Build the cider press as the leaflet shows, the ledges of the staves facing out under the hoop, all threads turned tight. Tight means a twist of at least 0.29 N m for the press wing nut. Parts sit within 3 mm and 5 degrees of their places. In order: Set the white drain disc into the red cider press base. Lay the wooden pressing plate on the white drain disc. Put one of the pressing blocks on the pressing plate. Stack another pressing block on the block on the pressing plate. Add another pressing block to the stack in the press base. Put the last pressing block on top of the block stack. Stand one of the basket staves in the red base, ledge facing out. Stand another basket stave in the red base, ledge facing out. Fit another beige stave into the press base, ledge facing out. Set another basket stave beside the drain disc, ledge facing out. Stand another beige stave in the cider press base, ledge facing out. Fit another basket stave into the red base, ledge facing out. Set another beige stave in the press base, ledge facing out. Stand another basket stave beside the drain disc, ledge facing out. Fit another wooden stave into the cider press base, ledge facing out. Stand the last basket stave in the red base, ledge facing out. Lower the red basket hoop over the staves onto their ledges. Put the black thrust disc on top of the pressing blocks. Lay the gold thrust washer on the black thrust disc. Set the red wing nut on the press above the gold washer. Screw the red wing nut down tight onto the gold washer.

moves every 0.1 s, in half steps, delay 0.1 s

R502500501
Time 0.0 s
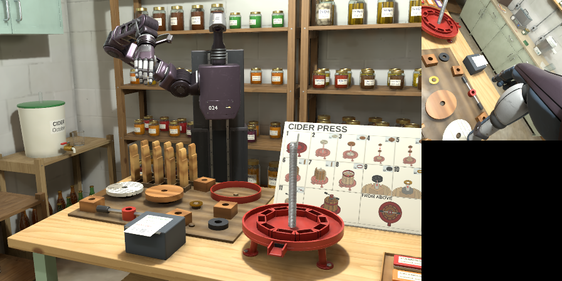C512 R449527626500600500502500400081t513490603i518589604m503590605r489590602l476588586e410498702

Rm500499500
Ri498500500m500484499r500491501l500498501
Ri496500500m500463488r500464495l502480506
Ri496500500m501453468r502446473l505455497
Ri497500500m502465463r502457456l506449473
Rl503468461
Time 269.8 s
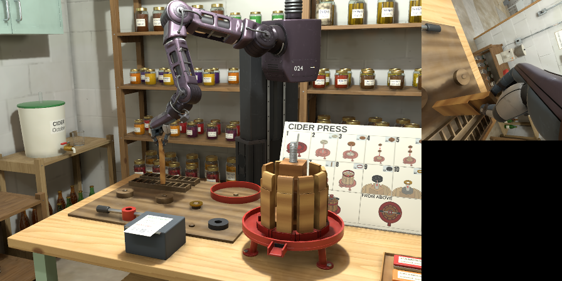C512 R455578617495595532400495498002t513528604i514548606m506538553r491535547l482535543e473477634

R489486392500430507500
R497486398498430506500
R503486400498430506500
R508484403497430505500t503513496r500501500
R515484407497430505500
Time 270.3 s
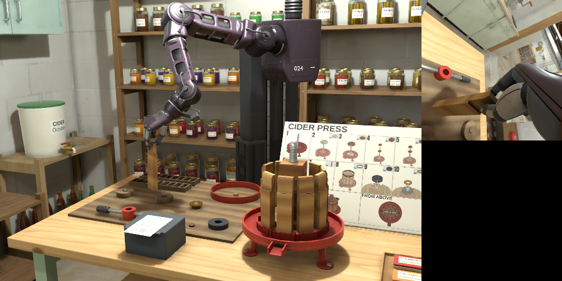C512 R452574590473594522419490442002t513528604i514548606m506538553r491535547l482535543e473479632

R521486413497430505500
R527486415495430504500
R532486418495430504500
R538484420493428503500
R545486424493428503500
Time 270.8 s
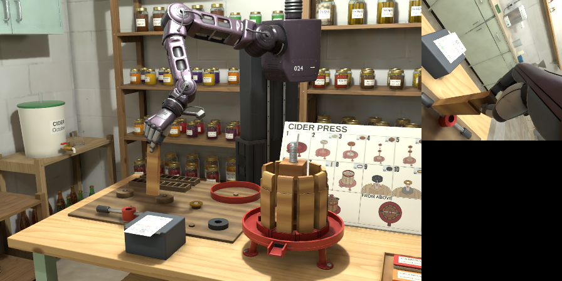C512 R457571568462593500466486407002t514528605i514548606m506538553r492536547l482535543e474480631

R550486427493430503500
R558488430494430501500
R564490432493430500500
R560494441496436499500
R553496456496448499500
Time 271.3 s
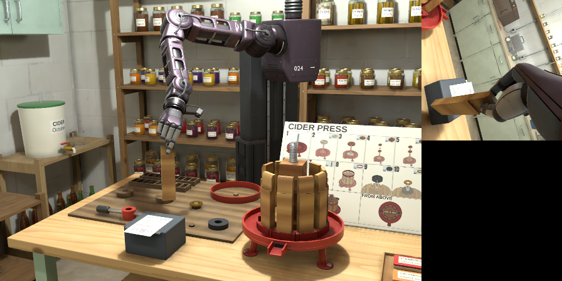C512 R470568549468591473524481405002t514528605i514548606m506538553r492536547l482535543e473484630

R545496467498460499500
R543496471497464498500
R543496471497464498500
R552496467497462498500
R558494466497460498500
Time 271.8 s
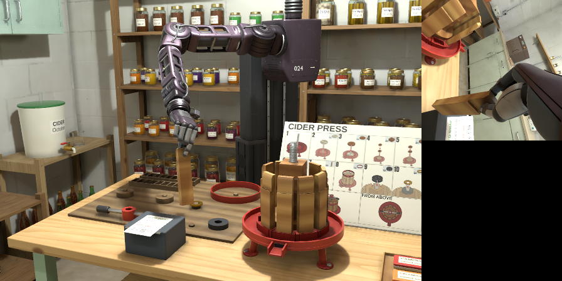C512 R481568540481590462555478420002t514528605i514548606m506538553r492536547l482535543e472494630

R566492464496454499500
R578490458494446498500
R594490451495436497500
R602490450493432496500
R601496456495436497500
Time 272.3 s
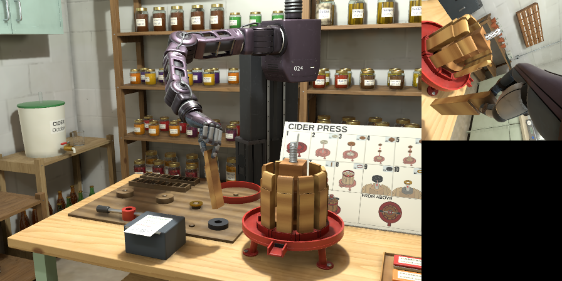C512 R500566530502589455585475453002t514528605i514548606m506538553r492536547l482535543e477501619

R581506467495450497500
R555514481499468497500
R529512493498482499500
R513504499
hold
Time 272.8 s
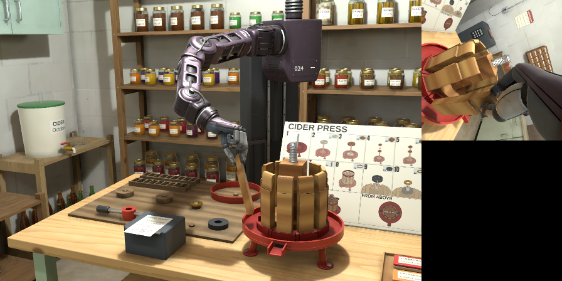C512 R515568523518588456595472484002t514528605i514548606m506538553r492536547l482535543e491506603

R502498504
hold
hold
hold
hold
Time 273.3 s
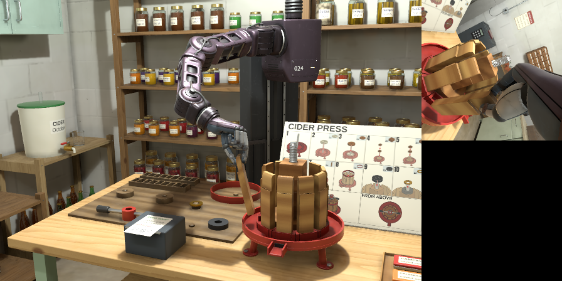C512 R516569523518588456595472484002t514528605i514548606m506538553r492536547l482535543e492506602

hold
R500498507
hold
hold
hold
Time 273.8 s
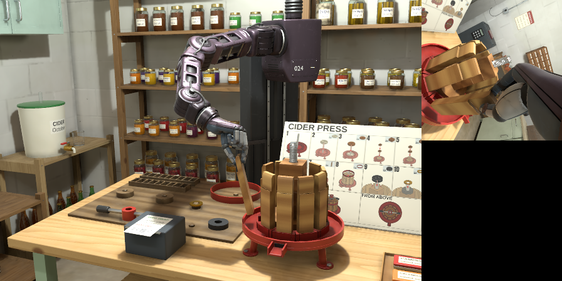C512 R515569524518588456595472484002t514528605i514548606m506538553r492536547l482535543e491506603

R519500500497496501500
R535504501494492501500
R538508501494492501500
R531510501496494499500
R519506500497496501500
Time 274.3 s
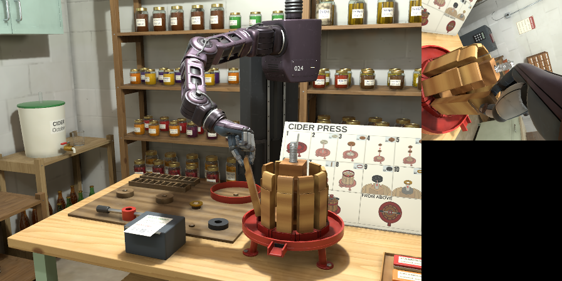C512 R520570523519587454595472488002t514528605i514548606m506538553r492536547l482535543e492506602

R508502503
hold
hold
R501504503
R501510503497500501500
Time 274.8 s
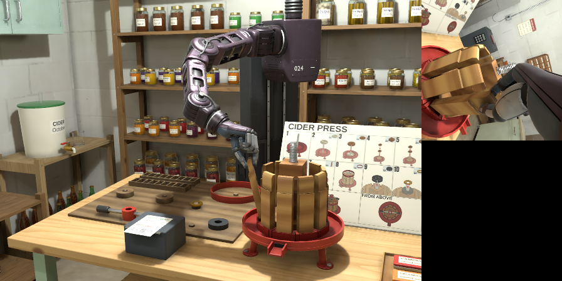C512 R522571523520586453596473490002t514528605i514548606m506538553r492536547l482535543e493507601

R498510506
R496502509
R496500509
R501502506
R511504498504498505500
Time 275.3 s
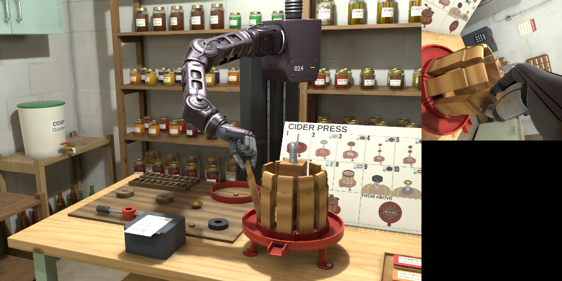C512 R521573524520586452596473491002t514528605i514548606m506538553r492536547l482535543e492508602

R520502491507498512500
R522500488509498515500
R520500491507500514500
R512500496
hold
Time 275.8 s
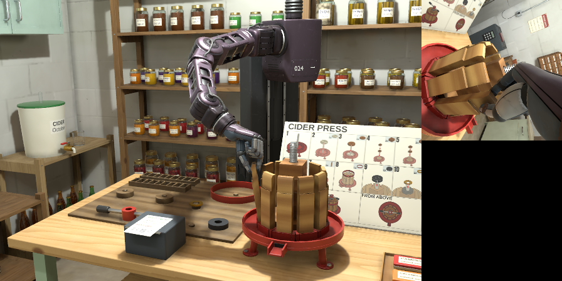C512 R525574522512590457598482490002t514528605i514548606m506538553r492536547l482535543e496507599

hold
R512502496505498508500
R523508491511498517500
R528510487513498520500
R525508488510500518500
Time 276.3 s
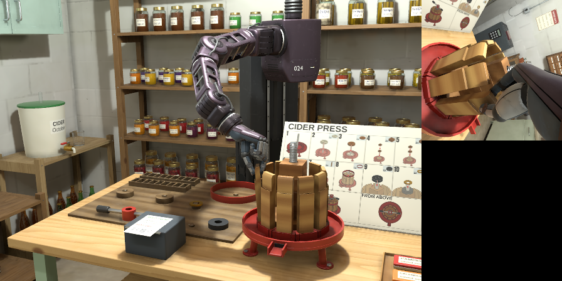C512 R527575521506592462599489491002t514528605i514548606m506538553r492536547l482535543e499506596

R516504494507500512500
Rt502510497i501490497
Rt501503499i500497499
Rt500499500i500501500
Rt500497500i500503500
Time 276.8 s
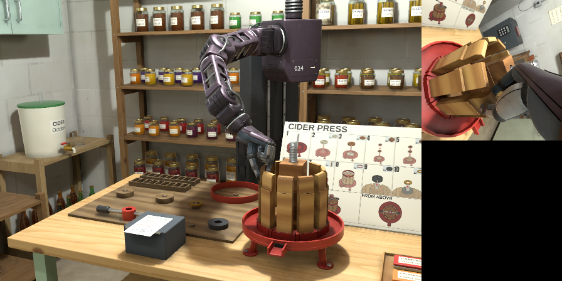C512 R530576519500594466599497490003t514528605i514549606m506538553r492536547l482535543e505505593

Rt500495500i500505500
R502498501t500493500i499508499m500499504r500500501l500498502
Rt500497500i499506499m500500505r500498505l500499502
Rt499499500i499503500m500500505r500499504l500498505
R502494504i499500500m500500505
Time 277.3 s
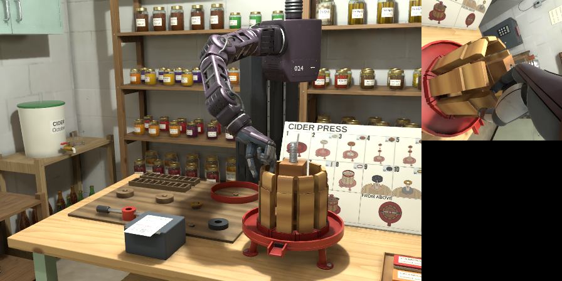C512 R530576519500594466599497490013t513522605i513557605m506537557r492534550l482534545e505505593

R502478504r500500502l500500502
R501458503t500502500i500498500m500499504r500499504l501500503
R501440503t500507499i500494499m500500501r500499503l501500502
R501428503t500501500i500499500m500500501r500500502
R502416504t500505499i500495499e472468517
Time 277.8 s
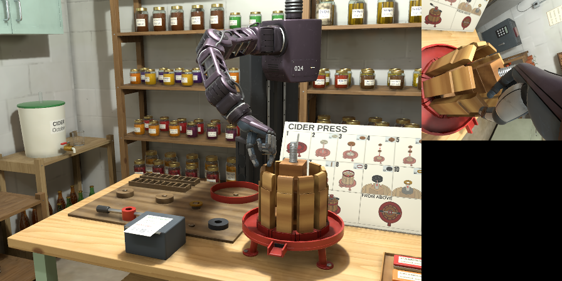C512 R529568519500594465599497490007t513525604i513553605m506537561r492534555l482533550e502501594

R502412504t500499500i500501500
R501426503
R501446503
R502472504500500500500
R503488502
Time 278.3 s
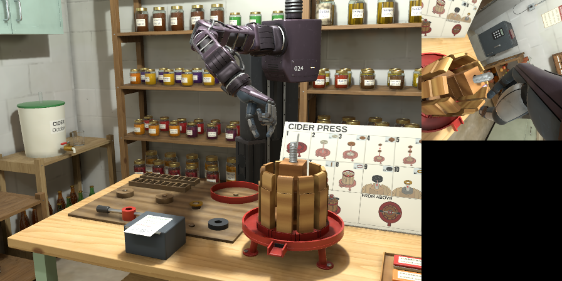C512 R529551519500594465599497490008t513525604i513554605m506537562r492534555l482533550e498493597

hold
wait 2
R501498503t500499501i500502501m499500501
Rt500492502i500508502m499500508r500499504l500500501
Rt500479502i501520502m498510528r499501522l501498512
Rt500473500i502525500m498535540r498523543l499508532
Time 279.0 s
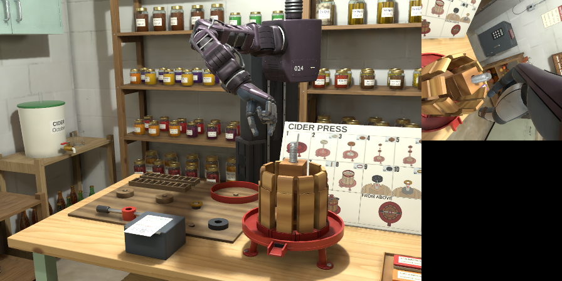C512 R529550519500594465599497490015t513520606i513559607m505536567r492533558l482533551e497493597

Rt500474497i504525497m498546533r498551541l494534539
Rt500483497i504517497m500537515r499550524l493554523
Rm501518502l493545505
Rt500496499m500511499r500514498l499522495
Rr500507498l501508496
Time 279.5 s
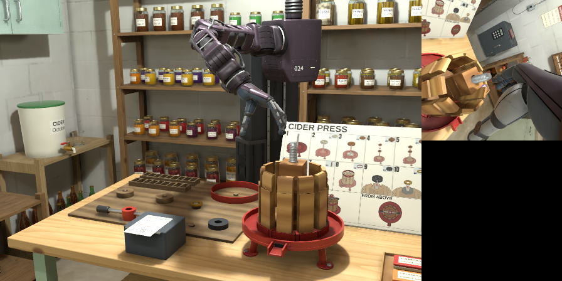C512 R529550519500594465599497490081t512490604i517589604m504583606r490584604l475583589e497493597

B498498495
Rm500502500r500502500 B491492481
Rl500502499 B482484463
B477479450
B476478448
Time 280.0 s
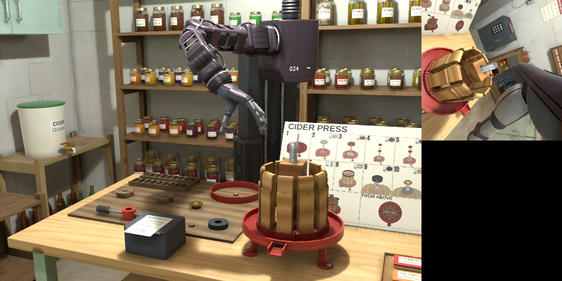C512 R512550524497594466599497483081t512489603i518589604m503590605r490590602l476588586e488493603

B480482457
B488489475
hold
hold
hold
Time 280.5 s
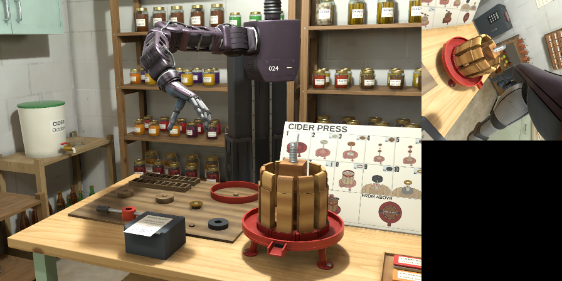C512 R484550537494594466596496473081t512489603i518589604m503590605r490590602l476588586e467493619

hold
hold
hold
hold
hold
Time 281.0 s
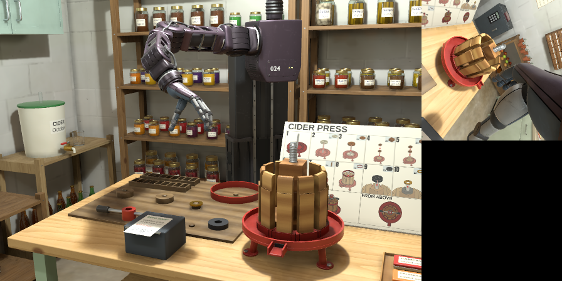C512 R485550535494594466596496473081t512489603i518589604m503590605r490590602l476588586e467493618

hold
hold
R502500508t500501501i500498501m500499500r500499500l500499500
R504514527502498497500t500512501i500485501m500488500r500488500l500491505
R508532550504496493500l500492504
